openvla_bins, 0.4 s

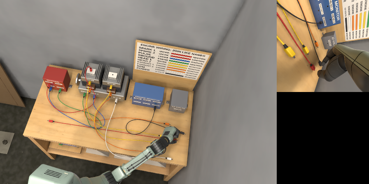R 237 299 1752, 56 42 71, 14 -90 42, 9, tips 20 36 149, 21 76 150, 8 53 89, -14 48 79. Base. Camera 1746, 6 -44 -90

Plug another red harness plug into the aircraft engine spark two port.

129 133 135 128 128 128 20 128 128 128 128 128 128 128 128 128 128 128 128 128 128 128
